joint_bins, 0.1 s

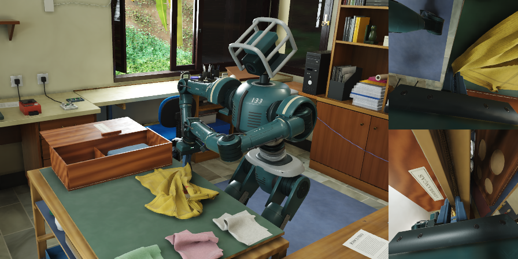R joints 41 90 -122 111 65 70 -103, 285 -351 18, 87 49 -3, -3 0 -100, 12. L joints 75 -9 -92 93 72 -79 12, 302 -179 42, 1 -20 -98, 100 0 1, 3. Torso joints 343. Base. Camera 1235 1148 764, -56 -76 -32, -81 58 3

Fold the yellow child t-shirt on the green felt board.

128 128 128 128 128 128 128 15 128 128 128 129 128 128 129 0 128 128 128 128
